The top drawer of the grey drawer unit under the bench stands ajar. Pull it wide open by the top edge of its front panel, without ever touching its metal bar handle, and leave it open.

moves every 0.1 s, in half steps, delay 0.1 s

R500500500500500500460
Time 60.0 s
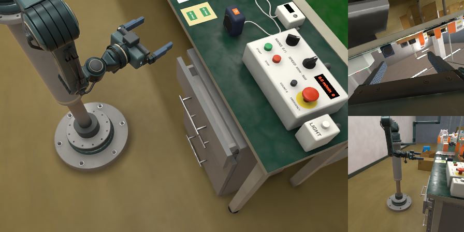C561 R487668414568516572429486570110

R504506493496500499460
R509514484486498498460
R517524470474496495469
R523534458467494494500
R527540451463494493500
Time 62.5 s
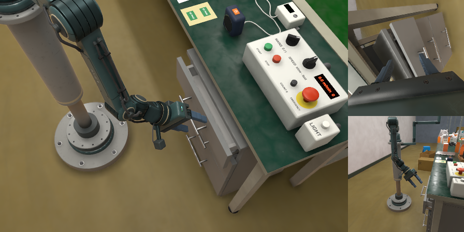C561 R518712356573568509432573491068

R536532476467496494500
R528526485474496495500
R521520492481498496500
R513510495
R506504500496500499500
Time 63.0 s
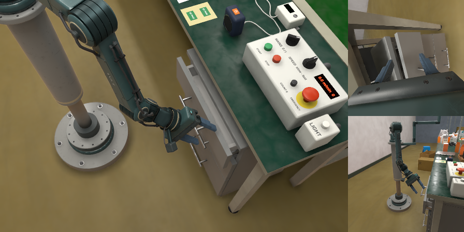C561 R525718352575566497436572475068

hold
hold
R513514498
R527530498500498500500
R537540499
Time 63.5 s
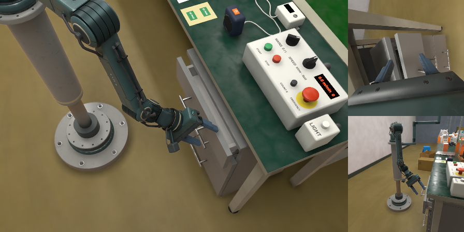C561 R527721352575566497436572474068

R541542500
R541538500
R537534499
R530526498
R523520499
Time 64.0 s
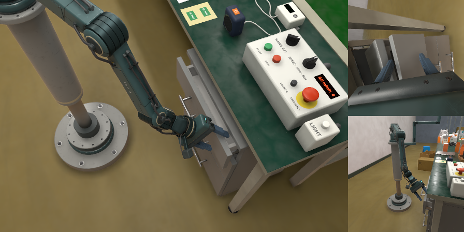C561 R537730352575566498436572473068

R513514498
R501510499
R491506495
R480506492
R467504486500500503500
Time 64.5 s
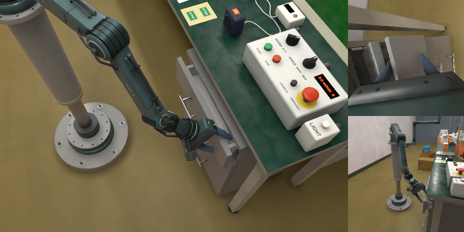C561 R537732351575566498436572473069

R451504479
R432504470
R417504463497500503500
R405504458
R401504457499502504500
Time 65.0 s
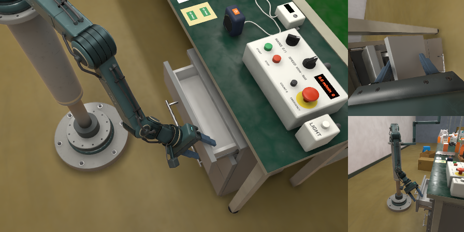C561 R520732344574567498435571472069

R397504456500502506500
R401504457497502506500
R404504457497500506500
R409504459
R421504465499502504500
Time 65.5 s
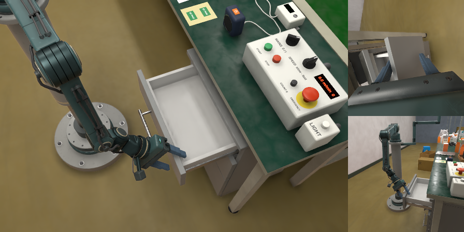C561 R497732334572569497433569472069

R437504471499502504500
R452504478
R467504483
R478504488
R486504492497502503500
